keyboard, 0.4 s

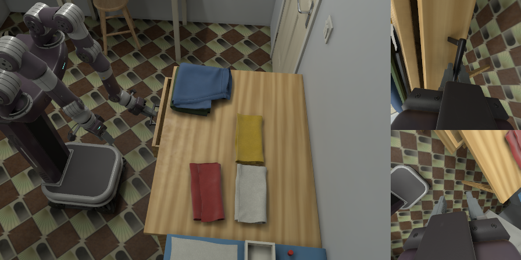R -380 1181 766, 34 94 -2, 78 -29 -55, 50. L -236 1421 1074, 76 65 -7, -64 76 6, 17. Base. Camera 2140, -1 83 57, 100 1 0

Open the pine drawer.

L> a35 w3 j4 x17
